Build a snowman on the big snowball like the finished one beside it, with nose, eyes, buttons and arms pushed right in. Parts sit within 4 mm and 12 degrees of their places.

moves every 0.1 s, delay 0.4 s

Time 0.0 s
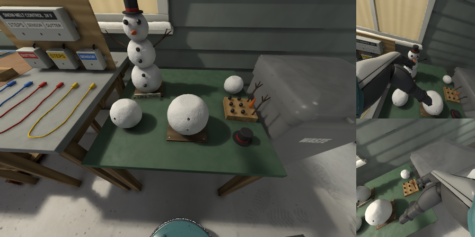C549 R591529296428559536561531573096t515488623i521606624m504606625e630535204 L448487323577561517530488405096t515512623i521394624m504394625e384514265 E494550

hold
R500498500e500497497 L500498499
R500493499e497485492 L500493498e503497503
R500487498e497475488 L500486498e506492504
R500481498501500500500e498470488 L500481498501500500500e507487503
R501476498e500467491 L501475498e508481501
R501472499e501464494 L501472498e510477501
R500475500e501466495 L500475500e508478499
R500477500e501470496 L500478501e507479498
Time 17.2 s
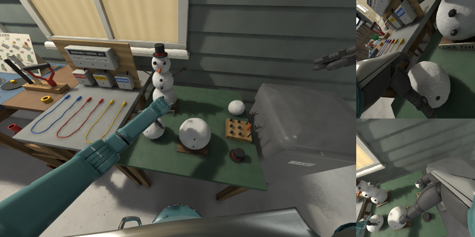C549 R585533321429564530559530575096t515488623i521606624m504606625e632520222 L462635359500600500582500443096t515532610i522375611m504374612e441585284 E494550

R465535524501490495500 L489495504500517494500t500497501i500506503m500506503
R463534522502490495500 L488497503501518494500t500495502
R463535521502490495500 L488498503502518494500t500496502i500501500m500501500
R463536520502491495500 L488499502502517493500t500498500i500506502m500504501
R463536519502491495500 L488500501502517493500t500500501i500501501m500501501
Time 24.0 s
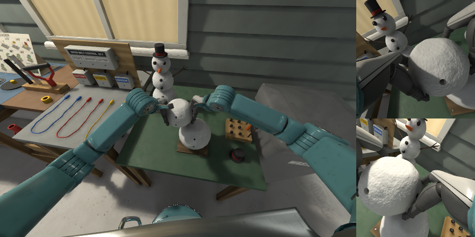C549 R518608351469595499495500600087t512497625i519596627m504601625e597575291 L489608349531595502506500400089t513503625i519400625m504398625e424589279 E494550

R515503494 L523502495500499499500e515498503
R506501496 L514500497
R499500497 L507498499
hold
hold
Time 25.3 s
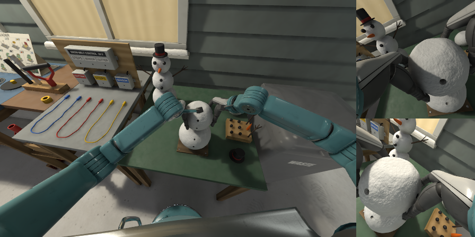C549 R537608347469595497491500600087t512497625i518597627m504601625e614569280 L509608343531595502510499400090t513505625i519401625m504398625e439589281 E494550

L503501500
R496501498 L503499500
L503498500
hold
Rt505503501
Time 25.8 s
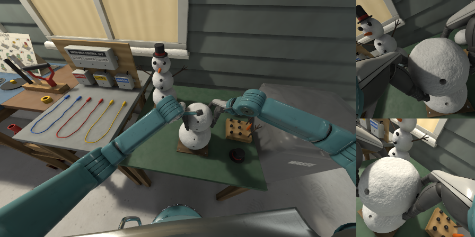C549 R538611347469595497491500600087t511497625i518597627m504601625e614569280 L510611344531595503510500400089t513504625i518400625m504398625e439590280 E494550

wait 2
R500503498t502501500i501500500 L499502500t503497501i501502501
R504506498t499500500i500501500 L495506499t501500500i500501500
R507507499t499499500m500501500 L492506499t499501500i500499500m500499500
R507505500t499498499i500503499m500502500 L493504500t498503500i499497500m500498500
R505501501t501494499i501505499m500506500 L495501500t500508498i501493498m500494499
Rt502493498i502506498m500505500 Li502496499m500496500
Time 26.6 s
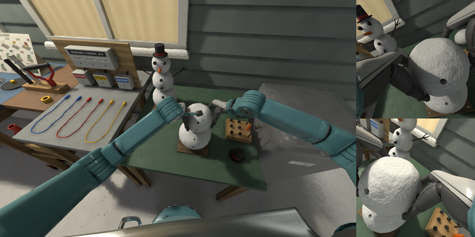C549 R538612347469595497491500600087t512497625i519597627m504601625e614569279 L509612344531595503509500400090t514504625i518400625m504398625e438591280 E494550

Rt503493499i502508498
Li502497499
L500500500
Rt501499500i501503499
hold
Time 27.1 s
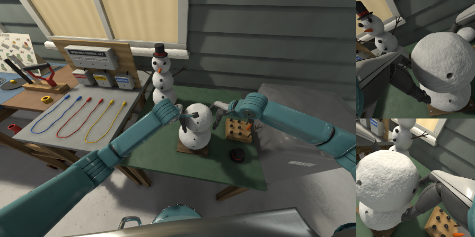C549 R541614347469595497490500600095t512493624i520599626m504606625e616569278 L507614344531595503510500400096t514510624i519398625m504394625e436592279 E494550

hold
hold
hold
hold
hold
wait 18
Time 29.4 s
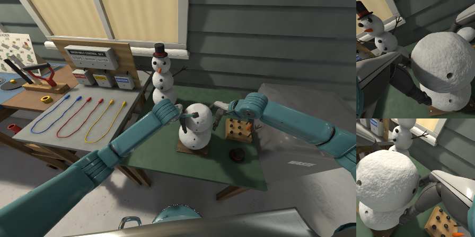C549 R541614347469595497490500600096t515488623i521604625m504606625e616569278 L507614344531595503510500400096t515512623i521396625m504394625e436592279 E494550

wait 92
R501500500 L498500500
R509500501 L489499499
R518500502 L481497498
R525500503 L481491498
R529500503 L487485499
R534500504 L493489500
R536500504 L498496500
R533500504
R526500504
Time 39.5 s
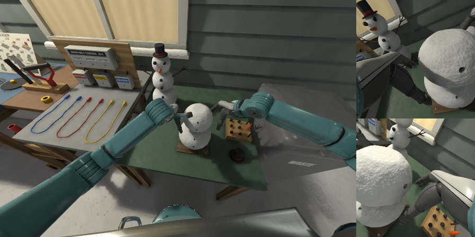C549 R547614348469595497490500600096t515488623i521604625m504606625e619566275 L501612343531595503510500400096t515512623i521396625m504394625e431592278 E494550

R515500503 L500500500
R506500501
hold
R501500500
hold
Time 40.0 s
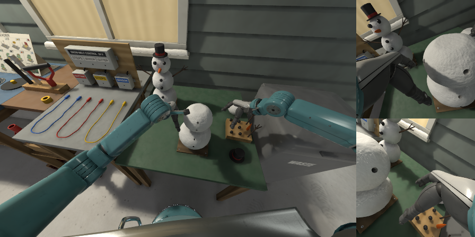C549 R564614350469595497490500600096t515488623i521604625m504606625e625560269 L499609343531595503510500400096t515512623i521396625m504394625e430591278 E494550

hold
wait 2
B500496506
B501486520
R501501500500500501500 B503475537
R502501501 B505465551
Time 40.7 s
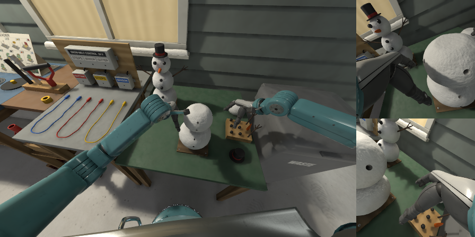C549 R566614350469595497490500600096t515488623i521604625m504606625e625560268 L499609343531595503510500400096t515512623i521396625m504394625e430591278 E494550

R501501501 B506458560
B507455564
B506456564
B505460557
L499500500 B504468546
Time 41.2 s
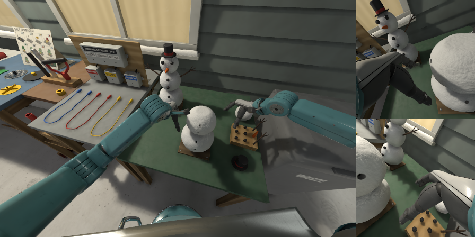C549 R566614350468595497490500600096t515488623i521604625m504606625e624560265 L499609343531595503510500400096t515512623i521396625m504394625e429591280 E494550

B503480530
B502492513
hold
hold
hold
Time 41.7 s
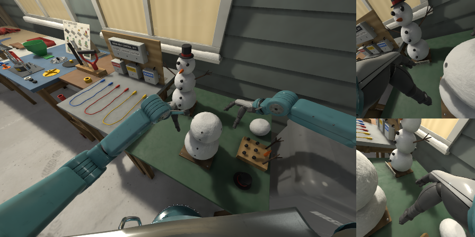C549 R566614350468595497490500600096t515488623i521604625m504606625e624560266 L499609343531595503510500400096t515512623i521396625m504394625e429591279 E494550

hold
hold
hold
hold
hold
hold
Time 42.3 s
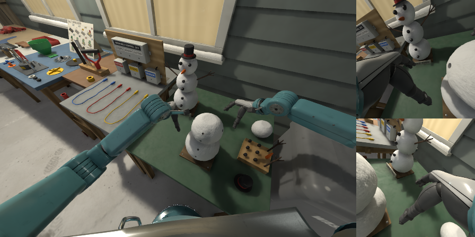C549 R566614350468595497490500600096t515488623i521604625m504606625e625560268 L499609343531595503510500400096t515512623i521396625m504394625e430591278 E494550

E494501
E473504
E443509
E417513
E407515
E420513
E449508
hold
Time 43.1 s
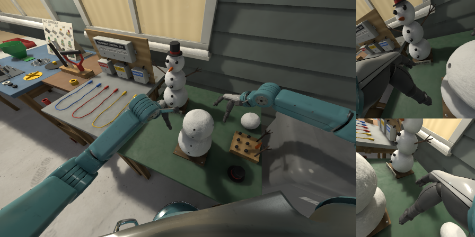C551 R548613359469595492476500597096t515488623i521604625m504606625e619559286 L483609342530595507524500403096t515512623i521396625m504394625e424591268 E486551

hold
hold
hold
hold
hold
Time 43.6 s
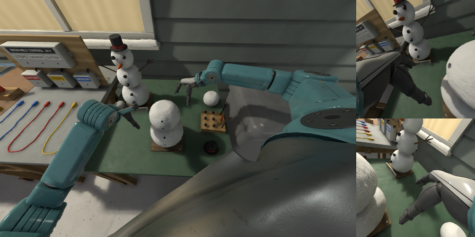C554 R504612368473595483446500584096t515488623i521604625m504606625e595558322 L448608331526595517554500416096t515512623i521396625m504394625e417590242 E467554

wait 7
Ri500502499
Rt500497499i500506498m500502499
Rt499489495i500515493m500508496
Rt498482489i500521487m500517489
Rt501480486i500520486m500518487
Rt503485488i500514487m500512490
Rt502492493m500509492
Rt498497496
Rm500504497
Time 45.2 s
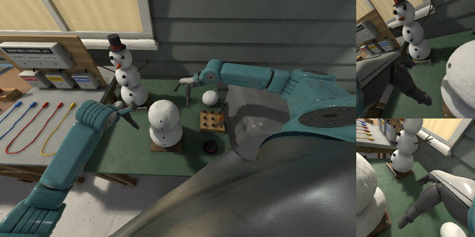C554 R504612368473595483445500584096t514478619i521616620m504614621e595558323 L448608331526595517555500416096t515512623i521396625m504394625e417590242 E467554

Rt499500499
hold
hold
hold
R508503507501500498500t500504505i500495505m500495505
